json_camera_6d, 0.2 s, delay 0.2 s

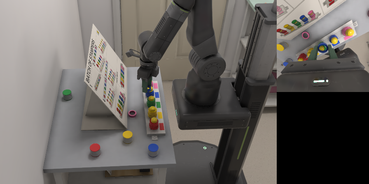R 37 -22 1403, -1 76 65, 42 -59 69, 35. Base. Camera 1013, 0 -75 -66
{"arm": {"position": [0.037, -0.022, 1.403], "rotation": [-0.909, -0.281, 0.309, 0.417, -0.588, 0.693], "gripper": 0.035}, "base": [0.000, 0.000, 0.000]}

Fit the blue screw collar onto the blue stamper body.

{"arm": {"position": [0.055, -0.041, 1.448], "rotation": [-0.984, -0.124, 0.131, 0.181, -0.647, 0.740], "gripper": 0.028}, "base": [0.000, 0.000, 0.000]}
